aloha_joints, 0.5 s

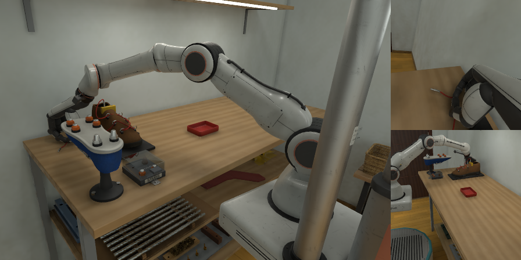R joints -28 55 53 7 44 -41, 770 448 2, 0 1 -100, 69 72 1, 0, tips 24 54 155, 27 71 156, 9 64 91, -14 60 81, -31 58 74. Torso joints 390. Base. Camera -253 597 445, 75 -55 -37, -58 -82 4
[-0.487, 0.953, 0.931, 0.125, 0.762, -0.713, 0.00, 0.024, 0.054, 0.155, 0.027, 0.071, 0.156, 0.009, 0.064, 0.091, -0.014, 0.060, 0.081, -0.031, 0.058, 0.074, 0.390, 0.000, 0.000, 0.000]

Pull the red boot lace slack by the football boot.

[-0.489, 0.955, 0.934, 0.177, 0.773, -0.815, 0.00, 0.024, 0.048, 0.155, 0.025, 0.083, 0.156, 0.009, 0.060, 0.097, -0.014, 0.058, 0.087, -0.030, 0.056, 0.079, 0.390, 0.000, 0.000, 0.000]
